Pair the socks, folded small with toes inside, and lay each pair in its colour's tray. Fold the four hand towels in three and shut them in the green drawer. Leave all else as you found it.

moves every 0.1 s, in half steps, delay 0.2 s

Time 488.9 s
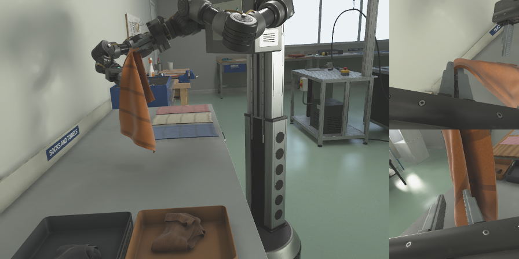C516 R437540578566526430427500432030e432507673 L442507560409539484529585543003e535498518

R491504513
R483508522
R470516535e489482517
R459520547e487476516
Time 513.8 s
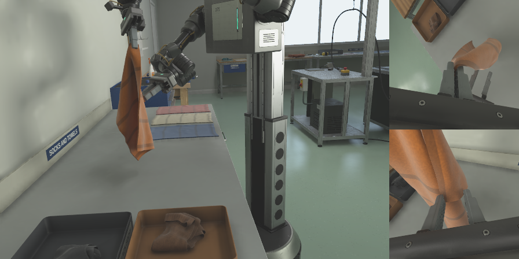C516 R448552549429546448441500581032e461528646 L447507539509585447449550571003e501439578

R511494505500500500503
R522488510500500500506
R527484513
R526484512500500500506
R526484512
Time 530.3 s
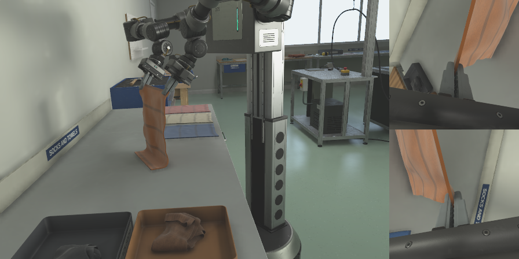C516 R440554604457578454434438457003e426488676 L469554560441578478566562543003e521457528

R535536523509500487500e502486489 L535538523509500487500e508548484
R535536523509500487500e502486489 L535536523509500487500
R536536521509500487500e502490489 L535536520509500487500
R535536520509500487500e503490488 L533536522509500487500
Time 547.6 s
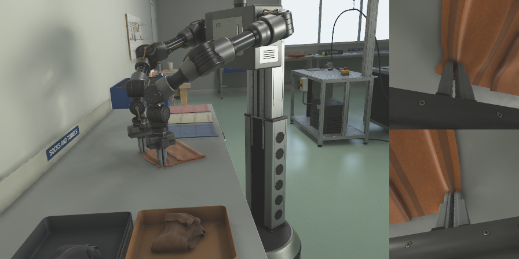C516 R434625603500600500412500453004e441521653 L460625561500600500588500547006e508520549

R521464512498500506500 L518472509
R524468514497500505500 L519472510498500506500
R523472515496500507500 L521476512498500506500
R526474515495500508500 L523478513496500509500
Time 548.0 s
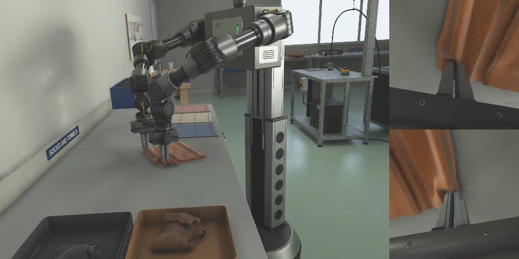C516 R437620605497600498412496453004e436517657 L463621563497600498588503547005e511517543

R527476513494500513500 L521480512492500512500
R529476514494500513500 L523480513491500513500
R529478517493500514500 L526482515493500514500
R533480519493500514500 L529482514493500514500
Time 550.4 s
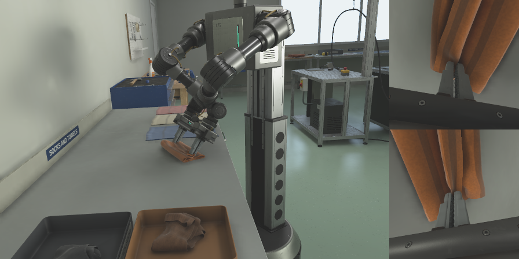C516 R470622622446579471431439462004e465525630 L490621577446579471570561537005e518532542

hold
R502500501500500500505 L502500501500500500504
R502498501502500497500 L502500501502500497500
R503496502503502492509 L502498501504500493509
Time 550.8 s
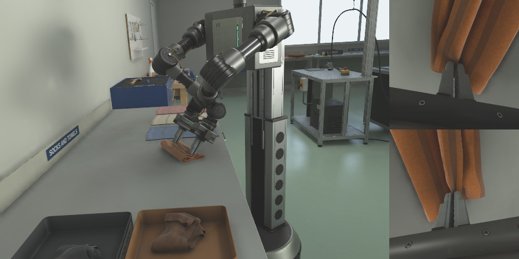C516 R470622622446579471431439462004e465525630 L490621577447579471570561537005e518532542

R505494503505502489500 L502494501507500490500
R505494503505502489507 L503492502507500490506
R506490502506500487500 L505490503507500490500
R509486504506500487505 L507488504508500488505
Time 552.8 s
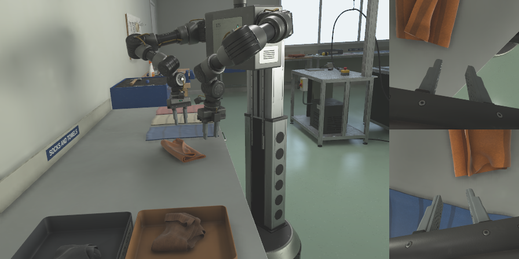C516 R478603639506599487412499453040e426507675 L511603577492599513588501548040e536509516

hold
hold
hold
hold
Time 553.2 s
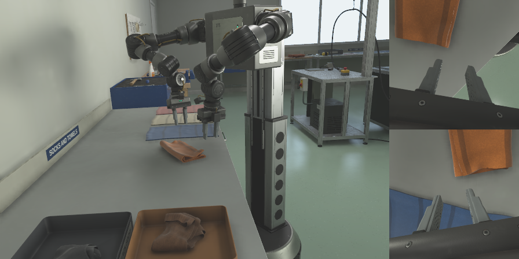C516 R478603639506599487412499453040e426507675 L511603577493599513588501548040e536509516

B498500500
B488500500
B472500500
B459500500
B453500500
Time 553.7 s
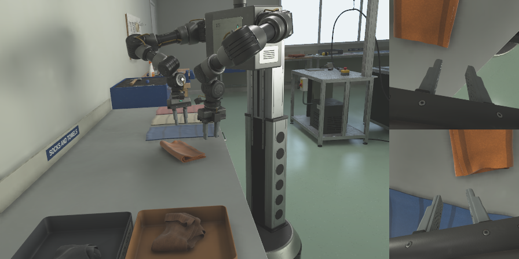C516 R479604639506599488412500453040e428507676 L512604577493599513588500548040e538509517

B455500500
B466500500
B482500500
B495500495
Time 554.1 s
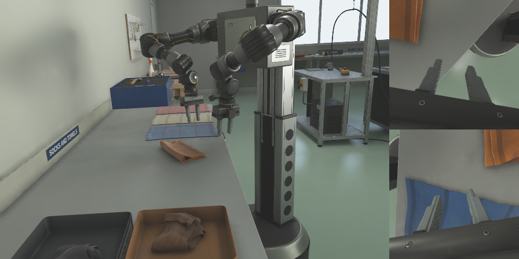C516 R497603651505599487412499453040e443507686 L529603589492599512588501548040e553509527

B500500485
B501500471
L503496507 B500500457
B500500445
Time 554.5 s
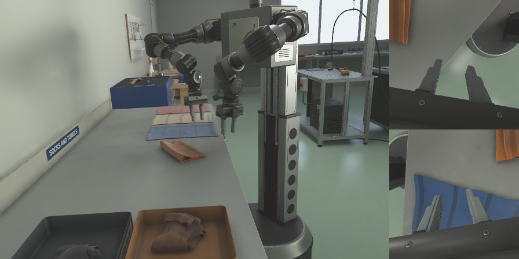C516 R499604653506599488411499455040e448507691 L530604591493599513589500546040e555509531

R500500504 B500500436
L496502500 B500500431
B500500426
L499500502500502500500 B500500426
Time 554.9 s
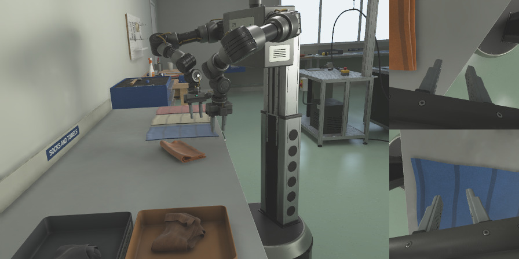C516 R497603668503599486405499469040e452507712 L519603602495599514595501532040e533509537

R503498503 B500500427
B500500433
B500500440
L501500496 B500500451
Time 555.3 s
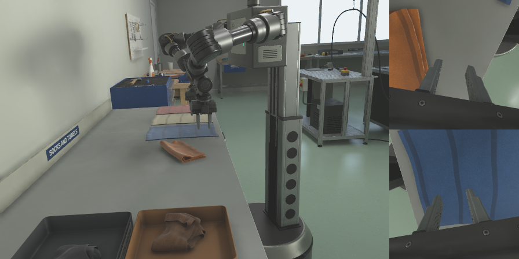C516 R498603688501599486400499491040e464507741 L504604618498599515600501509040e504509553

B500500462
B500500476
L502500498 B500500489
R500500496 L502500496500498500500
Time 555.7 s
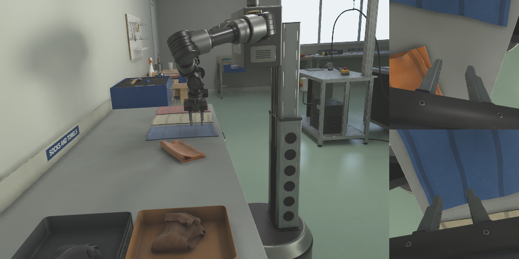C516 R501603701499599486400499505040e476507760 L498603631500599514600500495040e487509567

hold
L500500498
hold
hold
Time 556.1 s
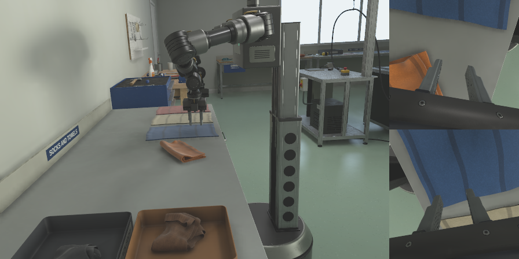C516 R502603703498599486400499508040e478507761 L497603633501599514600501493040e485509569

R512506510502498500500 L524504532498498500500
R524512518504496500500 L543512561494496500500
R530516520506494500500 L553516573494496500500
R528518520506494498500 L549516571494494500500
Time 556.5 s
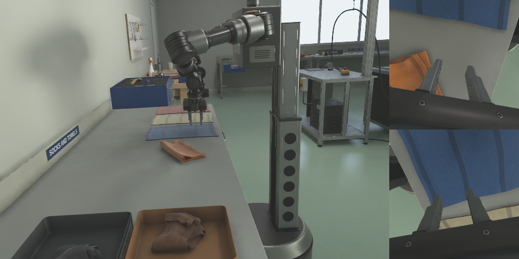C516 R503604703498599487400499508040e478507761 L498604635500599514600501493040e484509571

R524520516506494498500 L545520563494494500500
R522522512506494500500 L541522553494494500500
R520524510506494500500 L535524542494494500500
R518526508506494500500 L529526538492494500500
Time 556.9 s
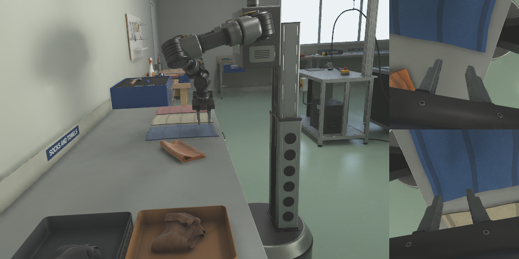C516 R508607707499600491400500504040e478511760 L508607649500600510600500497040e479516593

R514528506506494498500 L522526530492496500500e505522564
R512528504506494500500 L516528522494496500500e505518546
R508530502506496500500 L512530514496496500500
R508534498 L510534508496498500500
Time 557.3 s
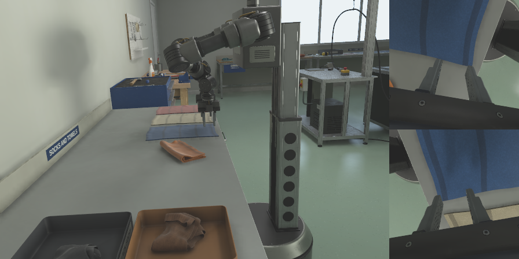C516 R512613709500600495400500499040e479516757 L514613657500600505600500501040e480521609

R506536494504500500500 L506536504494500500500
R504536494504500500500 L504536502
R502524496504500500500 L502524502
L500510500
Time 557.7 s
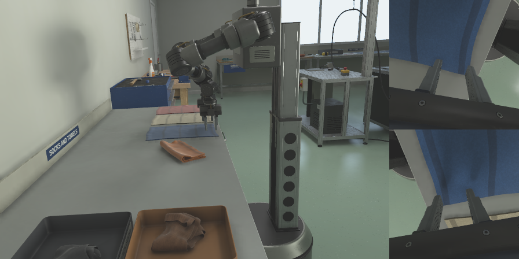C516 R514620709500600498400500497040e480522754 L516619659500600501600500503040e482526614

L500502500500500500500
hold
L500498500
R498504502 L500502500
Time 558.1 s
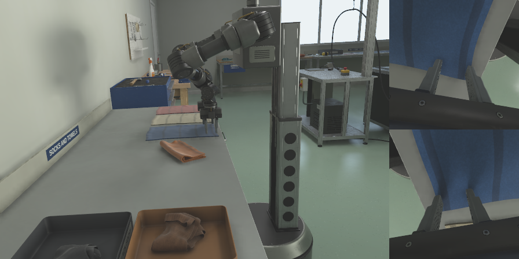C516 R514623708500600500400500497040e481525752 L516623659500600500600500503040e483529615

R496512502 L500510500
R496514502 L502514500
Re506510510
hold
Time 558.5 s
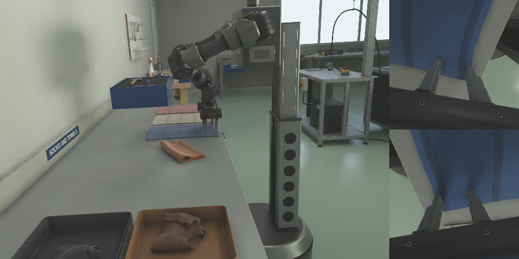C516 R513624709500600500400500498040e481525753 L516624659500600500600500503040e483529615

hold
hold
hold
R500502500 L500502498
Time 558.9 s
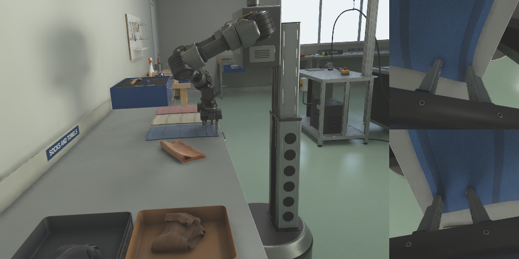C516 R513625709500600500400500498040e482527754 L517624659500600500600500502040e483530614

R500504500 L500504500
R500506500 L500506500
R500508500 L500506500
L500508500
L500506500
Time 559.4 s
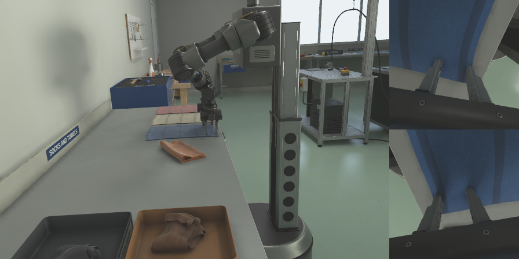C516 R513625709500600500400500497040e482527754 L517625659500600500600500503040e483531614

hold
R500506500500500500493 L500506500498500500493
R496506500 L496506500
R492506500500500500490 L492506500500500500490
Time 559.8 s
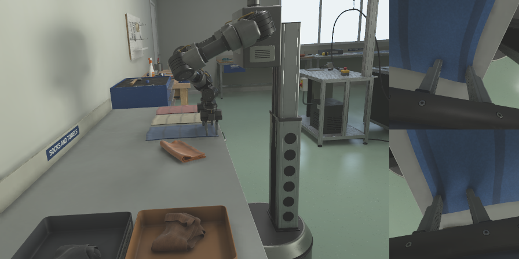C516 R513625709500600500400500497040e482527754 L517625659500600500600500503040e484531614

R490506502500502500492 L490504500500500500490
R488506502500502500490 L490504498500500500490
R488506500 L488506498500500500490
R490506500500500500497 L490506500
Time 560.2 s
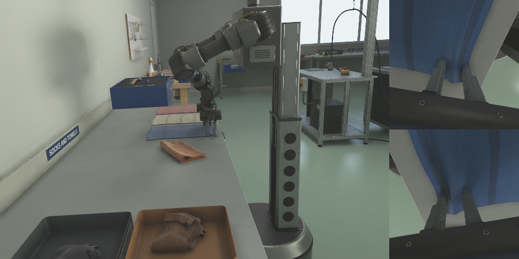C516 R512625709500600500400500498020e482527754 L515625659500600500600500503023e483530614

R492506500 L492506500500500500497
R494506502500500500492 L494506500500500500491
R494506502500500500492 L496504498500500500492
L498506498500500500495
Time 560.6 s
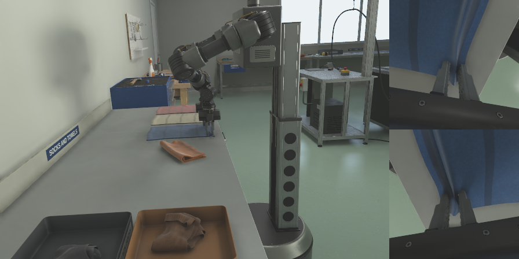C516 R511625708500600500400500498011e482526755 L514625659500600500600500503011e483530614

hold
hold
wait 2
R498506502 L498506500500500500490
hold
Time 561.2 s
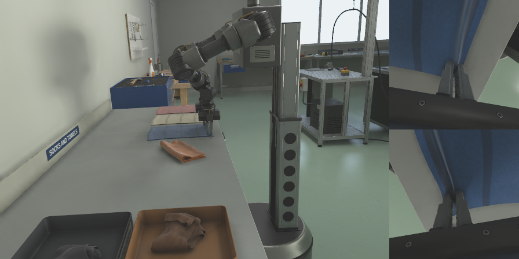C516 R511625708500600500400500498008e482526755 L514625659500600500600500503005e483530613

hold
hold
hold
hold
R498508502
hold
R498506502
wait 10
R498508502
hold
R498506502
hold
hold
hold
hold
hold
hold
hold
R498508502
hold
R498506502
hold
hold
hold
hold
hold
hold
R498508502
hold
R498506502
hold
hold
hold
hold
hold
hold
R498508502500500500497
hold
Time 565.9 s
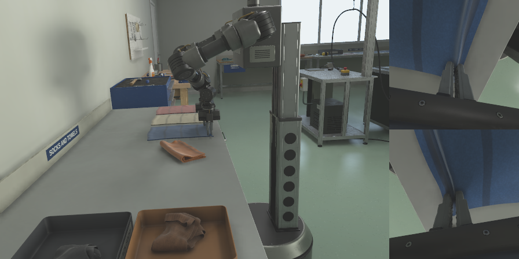C516 R511625708500600500400500498008e482526755 L514625659500600500600500503005e483530613

hold
hold
R496508502500500500497
hold
hold
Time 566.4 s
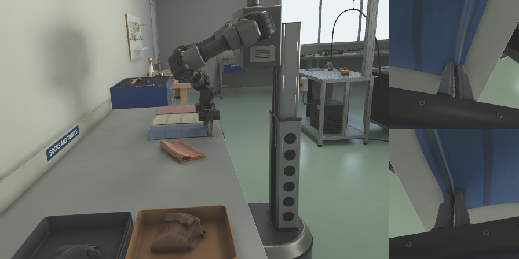C516 R511625708500600500400500498005e482526755 L514625659500600500600500503005e483530613

R492494502 L492492500498502498500
R484482502 L484480500
R480476502502502498500 L478472500500500496500
R482474502502502496500 L478468500
